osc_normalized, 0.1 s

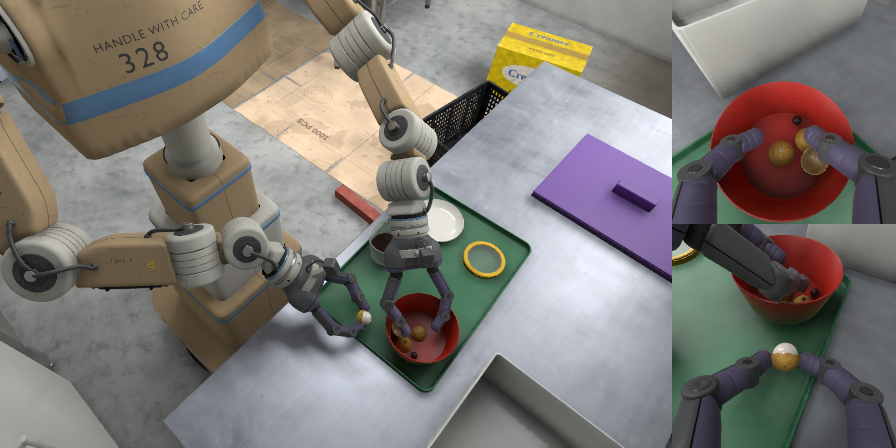R 544 -60 27, 70 34 -62, 43 -90 0, 20, tips 0 -17 146, 0 19 146. L 633 -15 50, 60 -47 -65, -61 -79 2, 34, tips 0 26 146, 0 -25 147. Base. Camera 713 -317 734, -38 43 -82, 75 67 1

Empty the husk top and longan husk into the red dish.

[0.017, 0.010, -0.005, -0.028, 0.059, 0.003, 0.92, 0.000, 0.000, 0.000, 0.000, 0.000, 0.000, -0.002, 0.001, 0.040, 0.000, 0.000, 0.000, 0.45, 0.000, 0.000, 0.000, 0.000, 0.000, 0.000, 0.000, 0.000, 0.000]
